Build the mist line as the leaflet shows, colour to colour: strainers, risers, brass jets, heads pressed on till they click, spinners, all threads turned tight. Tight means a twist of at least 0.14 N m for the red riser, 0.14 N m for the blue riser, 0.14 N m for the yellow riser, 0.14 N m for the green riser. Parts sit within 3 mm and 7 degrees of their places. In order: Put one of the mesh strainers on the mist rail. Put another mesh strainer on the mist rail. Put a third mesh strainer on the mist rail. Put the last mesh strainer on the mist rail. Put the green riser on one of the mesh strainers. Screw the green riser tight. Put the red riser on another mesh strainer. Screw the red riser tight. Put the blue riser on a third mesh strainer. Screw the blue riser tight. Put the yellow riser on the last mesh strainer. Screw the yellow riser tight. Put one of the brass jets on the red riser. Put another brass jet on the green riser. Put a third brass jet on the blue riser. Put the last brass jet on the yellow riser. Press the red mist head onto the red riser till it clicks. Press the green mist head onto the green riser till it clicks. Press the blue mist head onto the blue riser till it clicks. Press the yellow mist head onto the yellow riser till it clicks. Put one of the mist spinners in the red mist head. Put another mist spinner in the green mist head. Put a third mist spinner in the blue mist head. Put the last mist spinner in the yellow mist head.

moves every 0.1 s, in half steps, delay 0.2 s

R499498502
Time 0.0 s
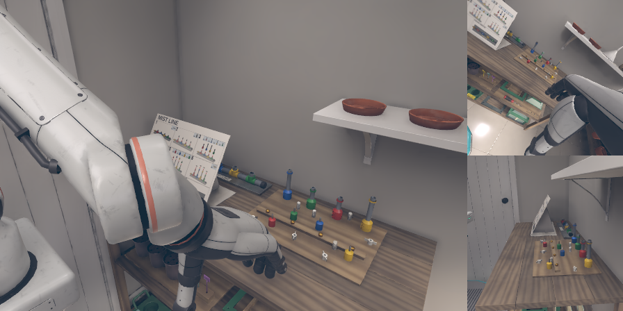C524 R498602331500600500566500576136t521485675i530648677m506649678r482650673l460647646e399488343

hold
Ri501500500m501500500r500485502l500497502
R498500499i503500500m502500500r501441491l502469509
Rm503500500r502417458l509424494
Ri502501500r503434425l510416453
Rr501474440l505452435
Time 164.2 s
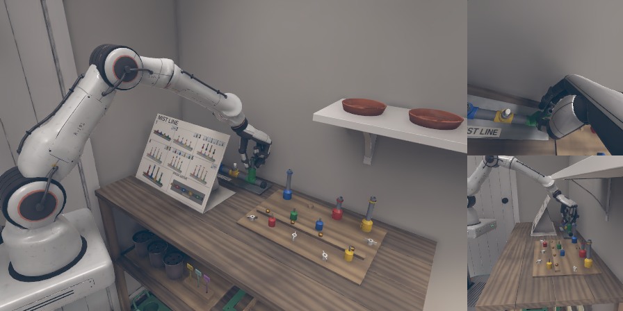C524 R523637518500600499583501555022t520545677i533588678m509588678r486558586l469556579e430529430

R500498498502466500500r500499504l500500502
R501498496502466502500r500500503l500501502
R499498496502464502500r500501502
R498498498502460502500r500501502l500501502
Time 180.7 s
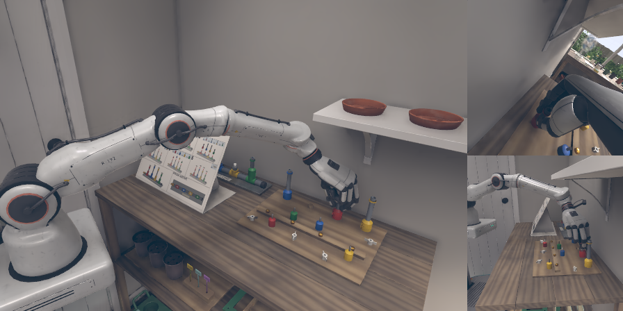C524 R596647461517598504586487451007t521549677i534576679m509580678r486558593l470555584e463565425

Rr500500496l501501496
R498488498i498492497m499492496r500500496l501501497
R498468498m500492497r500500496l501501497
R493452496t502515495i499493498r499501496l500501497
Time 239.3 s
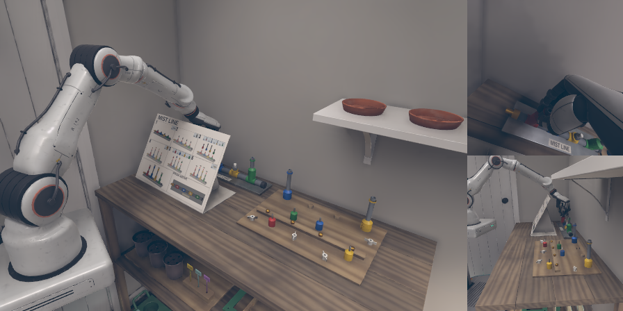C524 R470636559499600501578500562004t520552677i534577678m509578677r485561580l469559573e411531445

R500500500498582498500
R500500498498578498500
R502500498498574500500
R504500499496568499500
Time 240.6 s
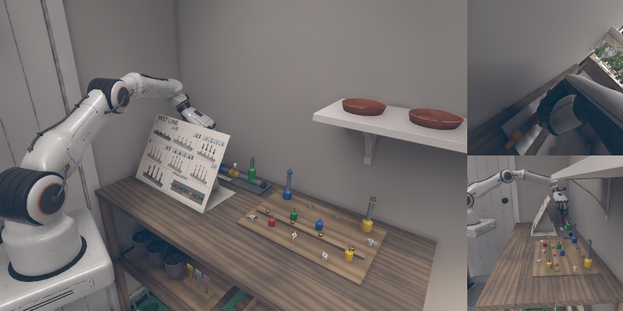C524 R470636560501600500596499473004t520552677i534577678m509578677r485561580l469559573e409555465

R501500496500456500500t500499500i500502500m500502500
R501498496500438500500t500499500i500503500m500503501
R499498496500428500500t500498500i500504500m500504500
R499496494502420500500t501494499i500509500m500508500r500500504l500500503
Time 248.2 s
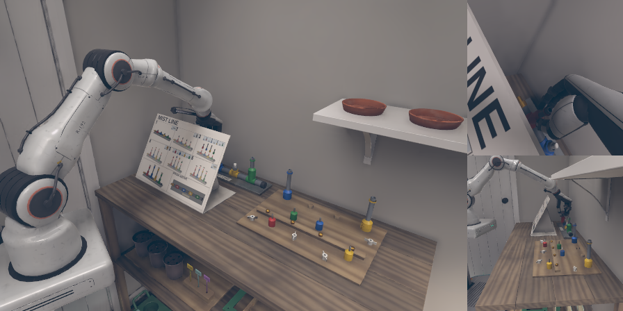C524 R471637559501600499508500600022t521545676i534588678m509588678r486557594l470556585e422534443

hold
hold
Rt500501500i499498500m500497500
R498498498500504500500t500504500i499495500m500495500
R498498498500506500500i500495500m500495500
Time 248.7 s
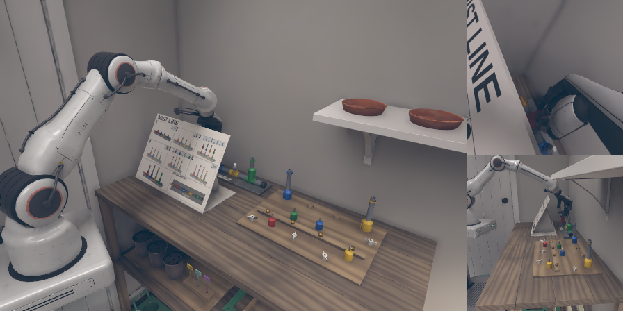C524 R471637559500600500504500600022t521545676i534588678m509588678r486557594l470556585e423535444

R498496498500504500500t500504500i500495500m500494500
R501496496500504500500t500504500i500495500m500494500
R500498498502504500500i500495500m500494500
R498498498502504500500t500504500i500499499m500494499
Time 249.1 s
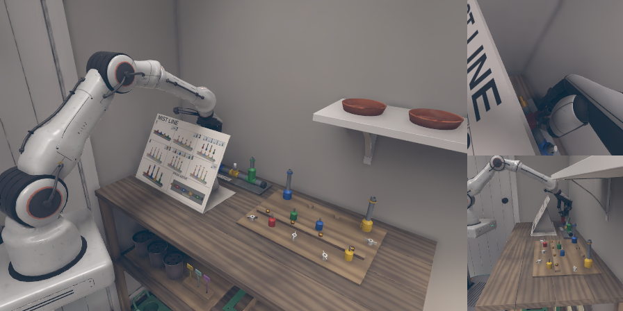C524 R471637559500600500508500600012t521549676i534583678m509582678r486557594l470556585e422535443

R499498496500504500500t501505499i499498499m500498499r500500499l500500499
R499498496500504500500t501509497i499496498m500497497r500500496l500500496
R498498498500506500500t501510497i499494499m500496497l501500496
R498498498t501510497i499493498m499494497r500500496l501501496
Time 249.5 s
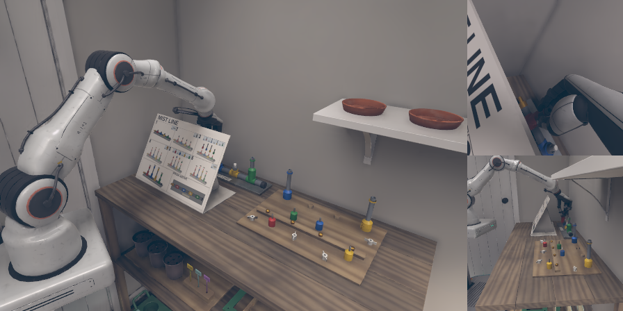C524 R471637559499600500511500599007t521551677i534581678m509578679r486557593l470556584e422534443

R498498498500508500500r500500496l501501496
R498498498500520500500r500500496
R499498496498534500500t502510497m500495498r500501496l500501497
R499498496498538498500t503512496r499501496l500501497
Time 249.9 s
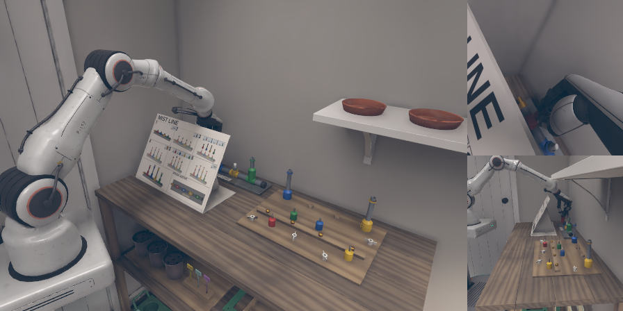C524 R471637559499600500515500599005t521552676i534579678m508577678r486557588l470557579e421533443

R498498498500538498500t503513496i498493498m500494497r499501496l500501497
R498498498500536498500t503514496m500493497r499501496l500501497
R498498500500536500500i498492497
R498498500500536500500r500502498l500501498
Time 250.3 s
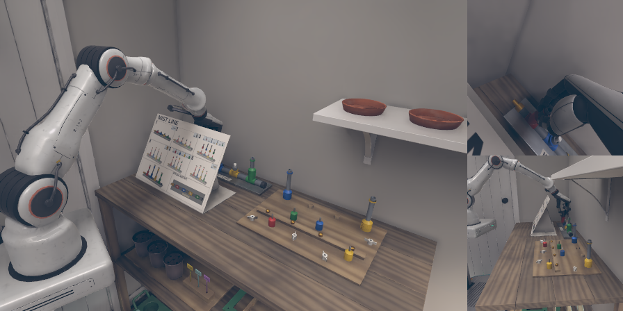C524 R471637559499600500544500590005t520552676i534579678m509577678r486558582l469558574e416531442

R498498500498538498500t504515495r500502499
R498498500498546498500
R498498500498554500500
R498498500498568500500
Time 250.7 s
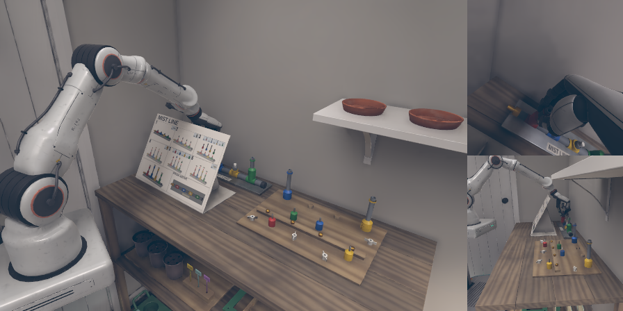C524 R471637559499600501568500573004t520552676i534579678m509576678r486560580l469560572e412531444

R500498500498580498500
R500498500498582498500
R500498500498578498500
R502498500498572498500
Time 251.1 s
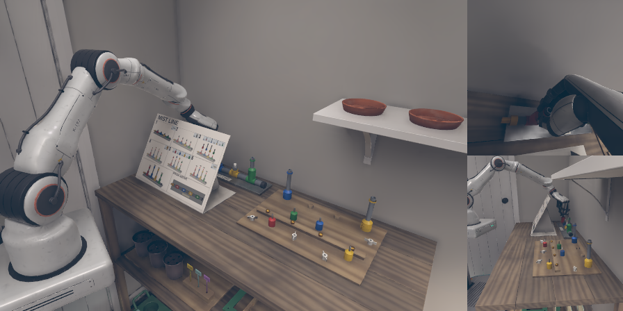C524 R471637559499600501596500529004t520552676i534578678m509576677r486560580l469560572e409538453

R502498502498566500500
R502498500498546500500
R502498500500520500500
R502498500500504500500
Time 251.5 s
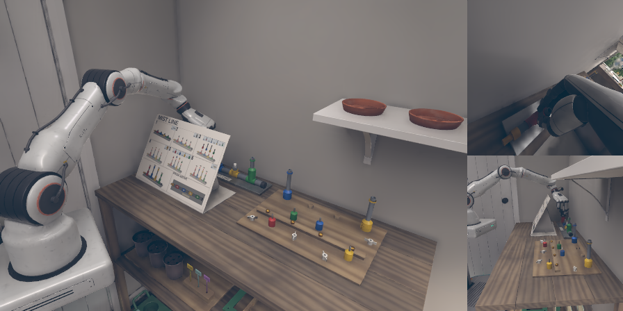C524 R471637559501600500597499477004t520551676i534578677m509576677r486560580l469560572e409554464

hold
Rt505515495i499495498m500495498r500501499
R502498498500498500500t503507498i499497499m500498499r500501500
R502498498500496500500t500499500i499500500m499500500r500499500
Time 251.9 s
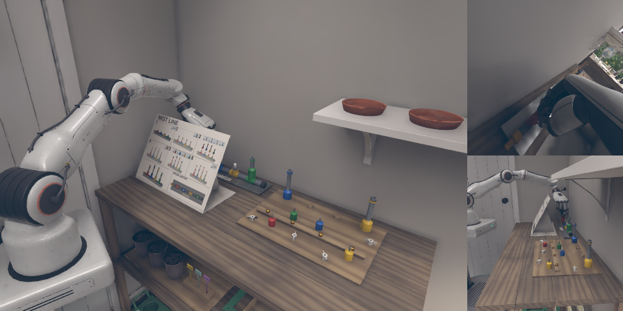C524 R471637559501600500596499473004t520551676i534578677m509576677r486560580l469560572e409556465

R502496500500480500500i500501500m500501500r500499500
R500496498502456500500t500499500i500502500m500502500
R501496496502436500500t500499500i500503500m501503500
R499496496502426500500t500497500i500504500m500505500
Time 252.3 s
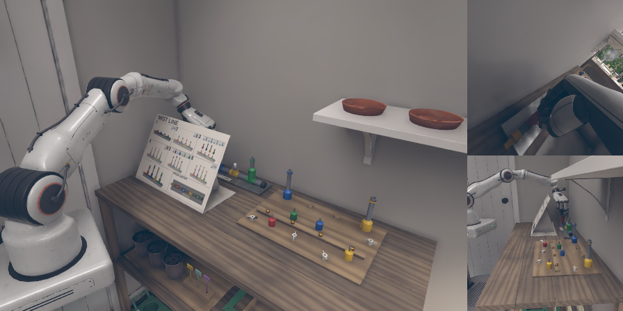C524 R471637560501600499599499484008t519549676i533579678m508576677r486560580l469560572e409549461

R499496496502420500500t501494500i500507500m500512500r500500505l500499502
R499496496502416500500t501495500m500510500r500499505l501497508
R499494496504422501500t501499500m500505501r500498510l501498505
R501494496504436501500l501498508
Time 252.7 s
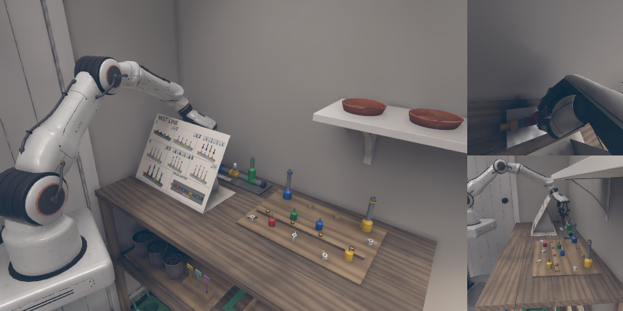C524 R471637559500600499595500532017t520545677i533584677m509583677r486559581l469559573e409537452

R501496496504448501500t501502500i500501500r500499506l501499506
R501498496502456502500l501498504
R503496497502462502500r500500503l500500502
R503496497502464500500l500500501
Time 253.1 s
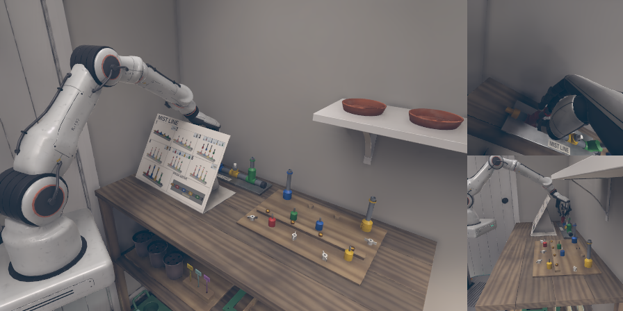C524 R470637559500600499563500577022t521545677i533588678m509588678r486557592l470556583e414531444

R503496497502466500500
R501496496502468502500
R501496496502466502500
R500498498502464502500
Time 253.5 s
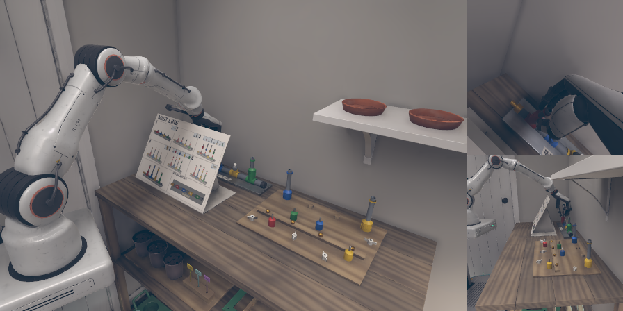C524 R471637559501600499544500590022t521545676i533588678m509588678r486557594l470555584e416531443

R500498498502462502500
R500498498502458502500
R500496498502464502500
R500496498502482502500
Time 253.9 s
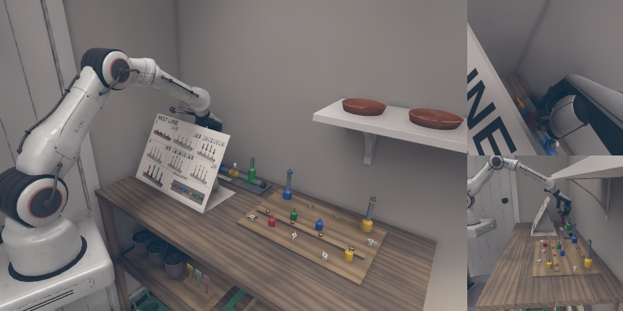C524 R471637559501600499518500598022t521545676i533588678m509588678r486557594l470555585e420533443

hold
hold
hold
hold
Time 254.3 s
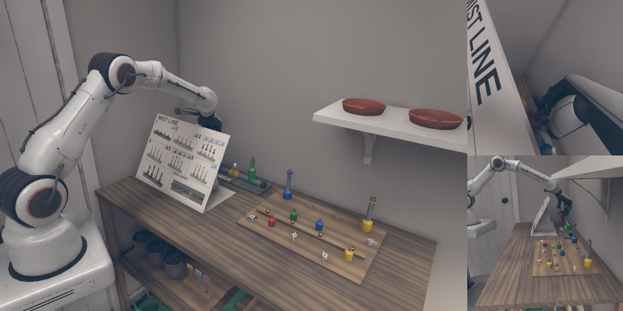C524 R471637559500600500502500600022t521545676i533588678m509588678r486557594l470555585e423535444

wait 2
Rt500505500i500497500m500495500
R498498498500504500500
Rt500505500i500496500m500495500
R498498498500504500500t500504500i500496500m500495500
R500498498500506500500t500504500i500496500m500495500
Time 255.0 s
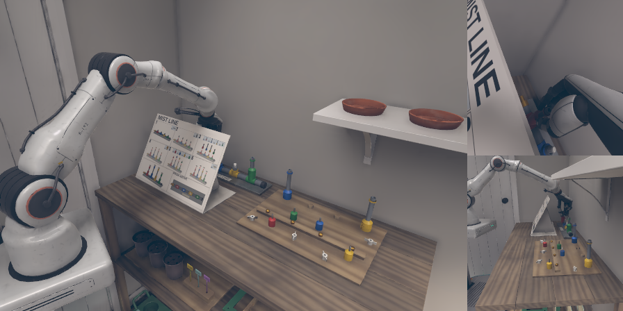C524 R471637559500600500504500600014t521549677i533585678m509584678r486557594l470555585e423535444

Rt500499500i500496501m500494500
R498498498500504500500i500499501m500494500
R498498498500504500500t500508498i500498499m500497498r500500499
R499498496500504500500t502521493i499493496m500493495r499500496l500501497
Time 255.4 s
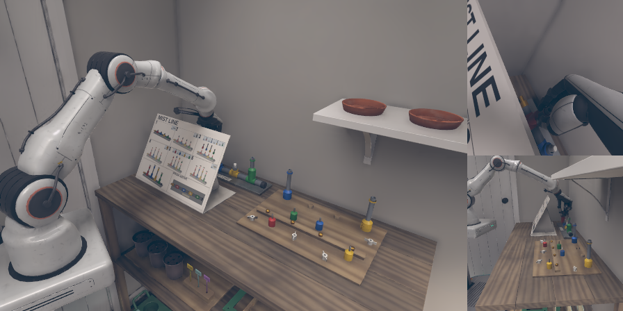C524 R471637559500600500506500600008t521551677i534582678m509579679r486557594l470555585e423535443

R499498496500506500500t503531488i498488494m499488492l501501496
Rt503525491i498490496m499489494r500500496l501501496
R498496500500506500500t503525491i497489496r500500496l501501496
R498496500500520500500t503528489i497488495m499488494r500501496
